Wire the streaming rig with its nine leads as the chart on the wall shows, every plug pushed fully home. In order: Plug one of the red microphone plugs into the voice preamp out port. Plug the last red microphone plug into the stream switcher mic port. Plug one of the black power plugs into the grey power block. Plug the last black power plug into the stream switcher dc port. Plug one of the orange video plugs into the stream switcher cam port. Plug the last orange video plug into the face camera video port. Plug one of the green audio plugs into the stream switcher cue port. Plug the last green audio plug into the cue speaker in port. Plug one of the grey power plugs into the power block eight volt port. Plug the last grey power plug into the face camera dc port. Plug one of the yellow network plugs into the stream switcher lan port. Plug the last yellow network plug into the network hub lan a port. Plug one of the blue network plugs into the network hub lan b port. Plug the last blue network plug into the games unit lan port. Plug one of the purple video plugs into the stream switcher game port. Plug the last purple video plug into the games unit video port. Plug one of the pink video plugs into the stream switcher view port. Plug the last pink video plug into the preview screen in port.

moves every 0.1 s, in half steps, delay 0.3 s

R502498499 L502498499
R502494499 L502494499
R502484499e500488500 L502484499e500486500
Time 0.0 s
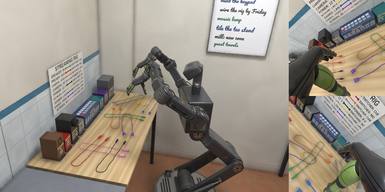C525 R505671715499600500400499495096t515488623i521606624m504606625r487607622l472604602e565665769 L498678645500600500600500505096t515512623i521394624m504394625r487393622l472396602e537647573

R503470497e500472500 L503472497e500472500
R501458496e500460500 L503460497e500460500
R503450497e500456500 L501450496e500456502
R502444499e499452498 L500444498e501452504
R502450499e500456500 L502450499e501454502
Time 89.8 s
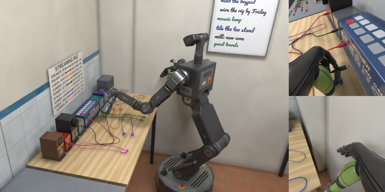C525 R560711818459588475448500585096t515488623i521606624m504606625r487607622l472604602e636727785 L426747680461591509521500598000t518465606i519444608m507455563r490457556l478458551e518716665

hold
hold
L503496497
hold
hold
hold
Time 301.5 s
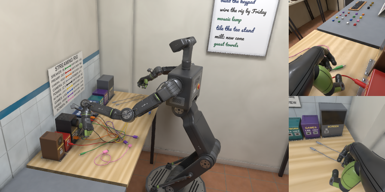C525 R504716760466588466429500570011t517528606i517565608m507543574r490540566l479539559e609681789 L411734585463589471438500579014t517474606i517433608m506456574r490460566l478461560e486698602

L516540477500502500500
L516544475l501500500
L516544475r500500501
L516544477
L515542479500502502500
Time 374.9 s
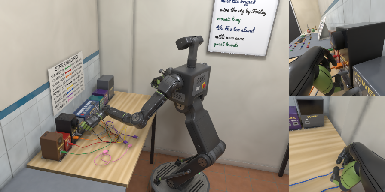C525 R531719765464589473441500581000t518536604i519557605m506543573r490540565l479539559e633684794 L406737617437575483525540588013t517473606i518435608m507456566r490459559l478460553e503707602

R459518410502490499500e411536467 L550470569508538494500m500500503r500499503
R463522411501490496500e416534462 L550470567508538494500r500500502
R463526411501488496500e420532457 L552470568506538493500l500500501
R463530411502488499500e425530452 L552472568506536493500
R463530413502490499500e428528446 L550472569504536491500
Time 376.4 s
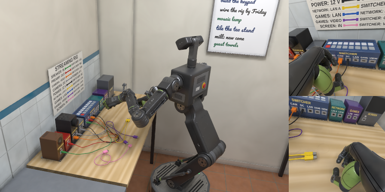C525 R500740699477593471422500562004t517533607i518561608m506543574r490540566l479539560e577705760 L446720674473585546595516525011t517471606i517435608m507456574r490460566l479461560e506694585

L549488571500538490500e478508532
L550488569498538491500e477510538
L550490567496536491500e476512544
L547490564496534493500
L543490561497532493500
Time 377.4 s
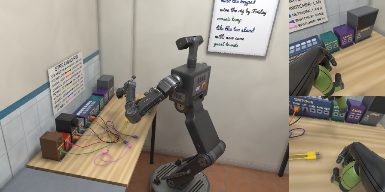C525 R500741697477593471421500562004t517533607i518561608m506543574r490540566l479539560e575705758 L471716708516588545593501464011t517471606i517435608m507456574r490460566l479461560e495698604

hold
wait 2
R503498503
R505498503
hold
L502498500
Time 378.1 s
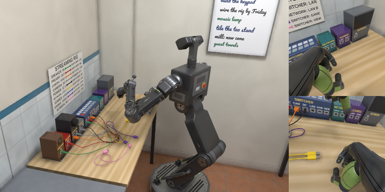C525 R500741697477593470421500562004t517533607i518561608m506543574r490540566l479539560e575705758 L472715709518588545592500462011t517471606i517435608m507456574r490460566l479461560e494698605

R502498500
hold
B501500503
B503498512
B506497526
B509495540
B512494552
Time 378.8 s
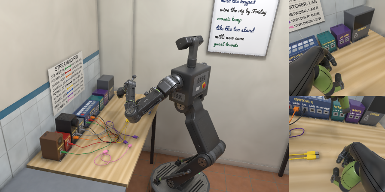C525 R500741698477593470421500561004t517533607i518561608m506543574r490540566l479539560e575705759 L472716709518588545593500462011t517471606i517435608m507456574r490460566l479461560e494698605

B515493563
B517492569
B518491574
B518492575
B518492572
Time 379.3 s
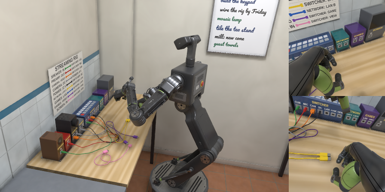C525 R495741687482593467412500548004t517533607i518561608m506543574r490540566l479539560e560705760 L465715694511588547597500477011t517471606i517435608m507456574r490460566l479461560e503698595

B516492567
B514493559
B511495549
B509496536
B505497522
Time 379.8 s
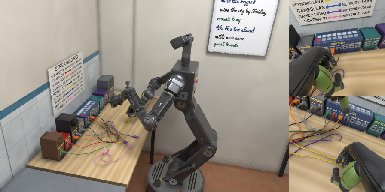C525 R489741669492593464403500523004t517533607i518561608m506543574r490540566l479539560e533705756 L459716667498588548600500504011t517471606i517435608m507456574r490460566l479461560e522698582

hold
hold
hold
hold
hold
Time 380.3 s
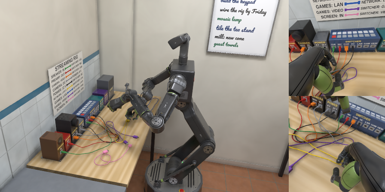C525 R489741660496593463401500512004t517533607i518561608m506543574r490540566l479539560e522705751 L459716655492588548599500516011t517471606i517435608m507456574r490460566l479461560e532698578

hold
hold
hold
R493510503
R483524502
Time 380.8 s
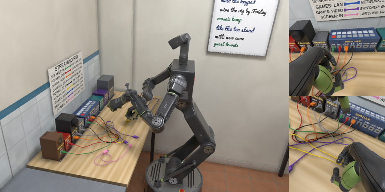C525 R489741660496593463401500512004t517533607i518561608m506543574r490540566l479539560e522705752 L459716655492588548599500515011t517471606i517435608m507456574r490460566l479461560e531698578

R476534505
R474538504
R476538505
R481536504
R487530503500498502500e502502499
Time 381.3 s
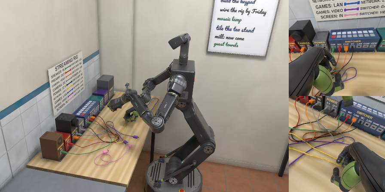C525 R484746661496593463401500512004t517533607i518561608m506543574r490540566l479539560e523706752 L459716655492588548599500515011t517471606i517435608m507456574r490460566l479461560e531698578

R494526501e502502499
R498522501e503504497
R501520502
R502510500498500500500
R503508503t500499500
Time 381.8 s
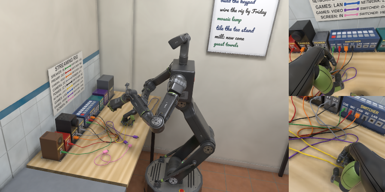C525 R480756661496593463401500511004t517533607i518561608m506543574r490540566l479539560e524708752 L459716655492588548599500515011t517471606i517435608m507456574r490460566l479461560e531698578

hold
hold
Rt500499501
R504506501t500504501i500496501
R504504501
hold
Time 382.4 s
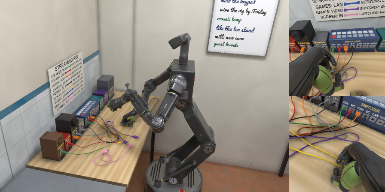C525 R480757661495592462401499511004t517533606i518561607m506543574r490540566l479539560e525708752 L459716655492588548599500515011t517471606i517435608m507456574r490460566l479461560e531698578

Rt500502500i501495500
Rt500502500i501495500
Rt500497500
Ri500495500
hold
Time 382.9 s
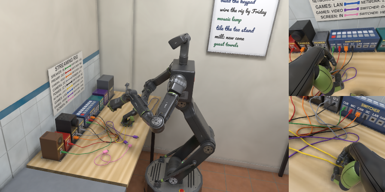C525 R480757661495592462401499511000t518537606i518557608m506543574r490540566l479539560e525708752 L459716655492588548599500515011t517471606i517435608m507456574r490460566l479461560e531698578

R508500500i500496500
R511492496502498499500i501496499
R514486491502496499500t500501500i500499500
R513482489500494498500t501506498i501496498m500500498r500500499l500500498
R510484494t501510496i501494496m500500497r500500497l501500497
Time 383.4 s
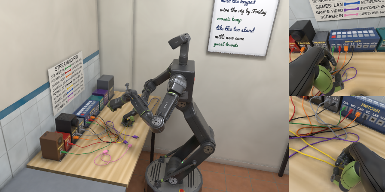C525 R480757661495593462401500511000t518534606i519551608m506543574r490540566l479539560e525708752 L459716655492588548599500515011t517471606i517435608m507456574r490460566l479461560e531698578

R504490499t501510495i502492494m500500497
Rt500509496i501492495m500500497r500500497l501501497
Rt501509496i501494496m500500497r500500497
Rt501507497i501496497m500500497r500500497l500500498
Rt500502500i500501500m500500497r500500497l500500498 Lt501501502i500499502
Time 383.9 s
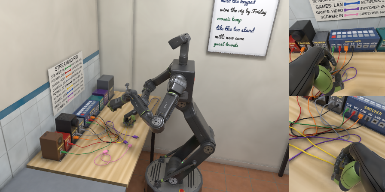C525 R482754659498593463400501508000t518538605i520548606m506543571r490540563l479539557e524708750 L459716655492588548599500515011t517471606i517435608m507456574r490460566l479461560e531698578

Rt500501500m500500497r500500497l500500498 Lt501507509i498491510
Rm500501498r500501498l500501499 Lt501521517i497476517
Rm500501500r499502500 Lt500531515i498468513
Rt500501499m500500501r499501501l500500501 Lt498532507i500474505
Lt498520501i501484499
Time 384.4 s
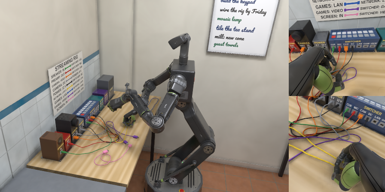C525 R482754659498593463400501508000t518538606i520550607m506543567r490540559l479540554e524708750 L459716655492588548599500515014t518473609i517432612m507456574r490460566l479461560e531698578

Rm500500501r500500501 Lt498510499
Rm500500501
Rl501500501
hold
Rt500501500i500500499m500500501r500500501 Lt499489501i500512501
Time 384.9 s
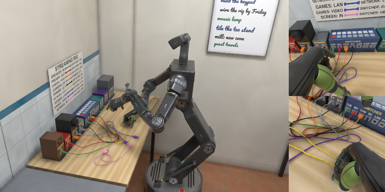C525 R482754659498593463400501508000t518538606i520550607m506544567r490541560l478540554e524708750 L459716655492588548599500515071t516512623i515396624m507456574r490460566l479461560e531698578

Rt500497501i499506500m500500502r500500502l500500502
Rt500492502i498512501m500500505l500500503 Lt500486500i500513500
Rt500491501i498513501m500500505r500500502 Lt500488500i500511500
Rm500499503r500500502 Lt500487500i500512500
Rm500500502r500500502l500500501 Lt500486500i500513500
Rr500500502 Lt500488500i500512500
Rl500499501 Lt500490500i500512500
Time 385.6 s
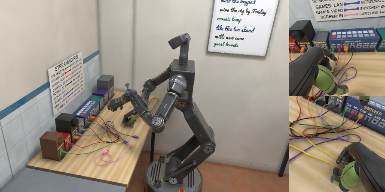C525 R482754659498593463400501508006t517532607i518561608m506544572r490541562l478540557e524708750 L459716655492588548599500515047t515496624i515412625m507456574r490460566l479461560e531698578

Rr500499501 Lt500491500i500512500
Rr500499501 Lt500491500i500511500
Rl501500501 Lt500491500i500505500
Lt500499500
Lt501492498i502510497m500500499r500500499l500500499
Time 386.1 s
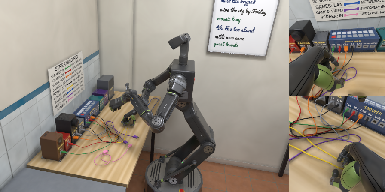C525 R482754659498593463400501508010t517529607i517565608m506544574r490541565l478539559e524708750 L459716655492588548599500515020t515479624i515432626m507456574r490460566l479461560e531698578

Lt500496500i500502500m500500501r499500500l500499500
hold
Lt499500501r500500501l500500501
Lt501489497i502512496m500500498r500500499l500500499
Lt500499500i500499500m499500500r501500500l501500500
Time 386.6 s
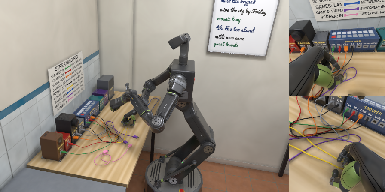C525 R482754659498593463400501508011t517529607i517565608m506544574r490540566l479539560e524708750 L459716655492588548599500515004t516468624i516443624m507456573r490460565l479461559e531698578

R501488502 Li500497501
R501472502 Li499493502r500500501l500500501
R501454504
R499444506e483476504
R491442521500504500500e480474514
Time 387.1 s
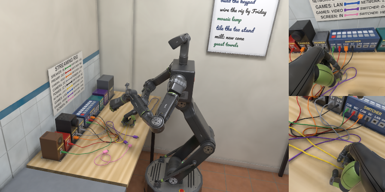C525 R482753659498593463400501508011t517529607i517565608m506544574r490540566l479539560e524707751 L459716655492588548599500515001t515465624i516442625m506456574r491460566l479461559e531698578

R482444541498510500500e485476529
R475450562498512500500 L510504502500502500500
R466456576498514501500 L521512505498506500500
R462460586498518501500 L539528507496512499500
R461462588496520501500e505478559 L556544507494518501500
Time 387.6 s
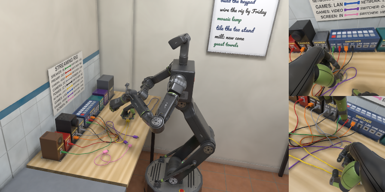C525 R480740663496593463401501511011t517529607i517565608m506544574r490540566l479539560e520702755 L459716655492588548599500515004t515467624i516440625m506456575r490460566l478461560e531699578

R461462588496518501500 L566556507494522501500
R461462588498518501500 L570562508494524501500
R465466590498516501500 L568564510494524501500
R474468593498516501500 L562562508494522499500
R488470598498514501500e527478568 L550552507496516499500
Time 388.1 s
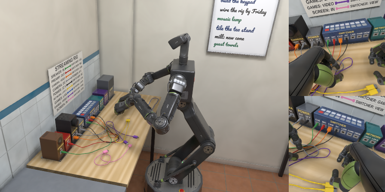C525 R469729685490591461404500527011t517529607i517565608m506544574r490540566l479539560e521697771 L470725657498589545600500503004t515467624i516440625m506456575r490460566l478461560e539698574

R502476599496510501500e538476575 L537538507498512501500
R513482602496508501500e552480578 L524522503498508501500
R524486600498506501500e562482578
R530488599498504501500e568476577
R530488599498504501500
